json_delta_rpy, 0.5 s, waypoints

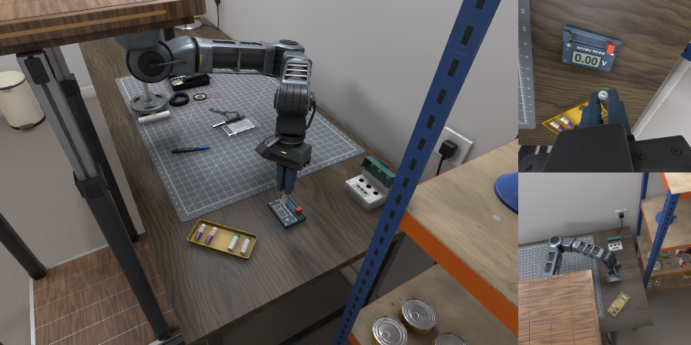R 495 -415 132, -12 -16 -98, 45 -89 9, 13. Camera 157 -899 717, 35 65 -67, 88 -48 0

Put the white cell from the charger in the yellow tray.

{"arm": {"position": {"x": -166.2, "y": 26.6, "z": -51.9}, "rotation": {"roll": -5.7, "pitch": 22.7, "yaw": 13.6}, "grip": 0.01}}
